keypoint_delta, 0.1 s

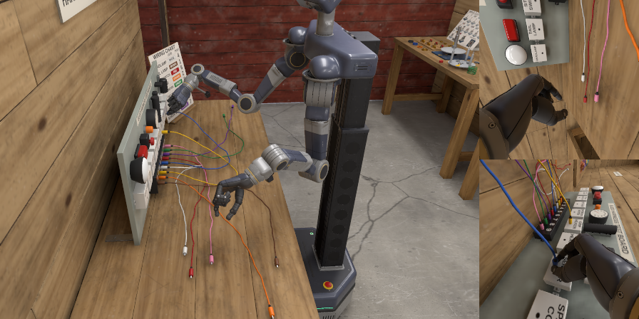R -332 754 1668, -74 67 -6, 8 0 -100, 2, tips 17 35 124, 16 58 126, 7 45 63, -10 43 56, -22 42 51. L -51 762 925, -29 64 -71, 93 0 -38, 12, tips 15 -27 125, 15 -66 125, 6 -44 75, -10 -40 66, -21 -40 59. Base. Camera 1733, 0 52 85, 100 0 0

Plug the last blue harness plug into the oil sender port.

R497500501500499496499499505t500517494i503482493m500501499r500500500l501499500 L499500500497500502505500499t500500500i500500500m500500500r500500500l500500500 B500500500
